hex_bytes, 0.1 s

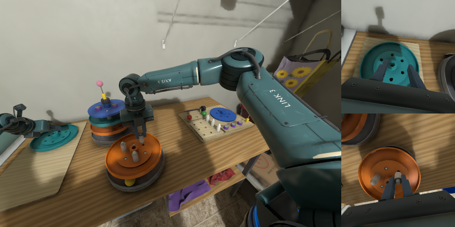R -123 325 349, -1 100 0, 93 1 37, 19. L -614 384 451, -16 71 69, 97 0 23, 52. Base. Camera 463, 0 54 84, 100 0 0

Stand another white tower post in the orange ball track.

7FF80283E800800800E0280080080080080080086C800800800
